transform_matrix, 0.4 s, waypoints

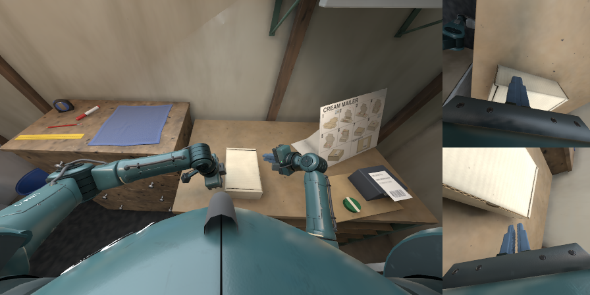R 508 -201 83, 63 44 -65, 54 35 76, 7. L 397 7 80, 17 -25 -95, 98 14 14, 0. Base. Head 0 49. Camera 108 0 606, 66 0 -75, 0 -100 0
right matrix: -0.559 0.544 0.626 0.508 0.829 0.349 0.437 -0.201 0.019 0.763 -0.646 0.083; gripper: 0.007
left matrix: -0.095 0.981 0.170 0.397 0.959 0.136 -0.247 0.007 -0.266 0.139 -0.954 0.080; gripper: 0.000
base: 0.000 0.000 0.000
head: 0.000 0.850

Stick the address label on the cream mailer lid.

right matrix: -0.373 0.339 0.864 0.416 0.928 0.119 0.354 -0.269 0.017 0.933 -0.359 0.139; gripper: 0.036
left matrix: -0.091 0.995 0.046 0.473 0.856 0.101 -0.508 0.023 -0.510 -0.007 -0.860 0.143
